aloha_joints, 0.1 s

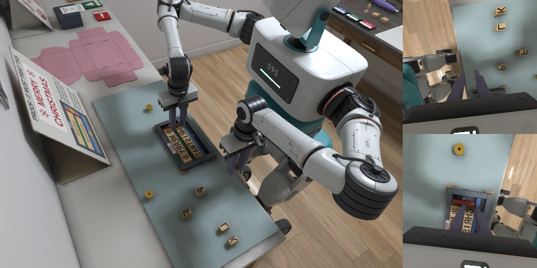R joints 100 41 -104 117 -86 80 -18, 389 -148 843, 0 0 -100, -100 -6 0, 27. L joints 110 40 -104 131 -79 79 1, 317 129 885, 0 0 -100, 100 5 0, 30. Torso joints 288. Base. Camera 692 503 1626, -35 -56 -75, -88 47 7
[1.921, 0.693, -1.811, 2.281, -1.372, 1.387, 0.017, 0.23, 1.749, 0.712, -1.811, 2.046, -1.505, 1.399, -0.314, 0.21, 0.288, 0.000, 0.000, 0.000]

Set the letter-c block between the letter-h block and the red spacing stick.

[1.921, 0.693, -1.811, 2.280, -1.372, 1.387, 0.017, 0.23, 1.749, 0.709, -1.810, 2.046, -1.506, 1.399, -0.311, 0.33, 0.288, 0.000, 0.000, 0.000]
